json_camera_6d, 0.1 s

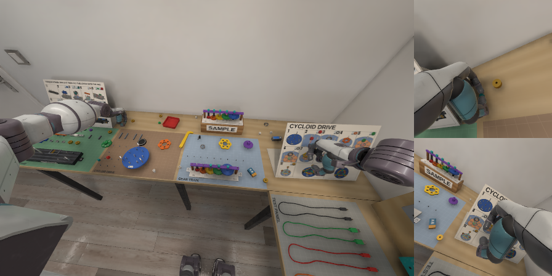R 424 106 559, 0 64 77, 14 -76 64, 11, tips 24 36 133, 26 80 135, 9 54 93. L -604 -109 1017, 0 64 76, 17 75 -64, 0, tips 24 -42 133, 27 -72 135, 8 -55 87. Base. Head 9 50. Camera 708, 0 -64 -76
{"right": {"position": [0.424, 0.106, 0.559], "rotation": [-0.990, -0.112, 0.090, 0.144, -0.758, 0.637], "gripper": 0.011, "thumb": [0.024, 0.036, 0.133], "index": [0.026, 0.080, 0.135], "middle": [0.009, 0.054, 0.093]}, "left": {"position": [-0.604, -0.109, 1.017], "rotation": [0.986, -0.129, 0.109, 0.169, 0.754, -0.635], "gripper": 0.000, "thumb": [0.024, -0.042, 0.133], "index": [0.027, -0.072, 0.135], "middle": [0.008, -0.055, 0.087]}, "base": [0.000, 0.000, 0.000], "head": [0.150, 0.871]}

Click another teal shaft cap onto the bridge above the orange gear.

{"right": {"position": [0.424, 0.107, 0.559], "rotation": [-0.990, -0.112, 0.089, 0.144, -0.758, 0.637], "gripper": 0.011, "thumb": [0.024, 0.036, 0.133], "index": [0.026, 0.080, 0.135], "middle": [0.009, 0.054, 0.093]}, "left": {"position": [-0.604, -0.117, 1.008], "rotation": [0.986, -0.129, 0.110, 0.169, 0.754, -0.635], "gripper": 0.000, "thumb": [0.025, -0.046, 0.131], "index": [0.028, -0.068, 0.133], "middle": [0.008, -0.055, 0.083]}, "base": [0.000, 0.000, 0.000], "head": [0.149, 0.870]}
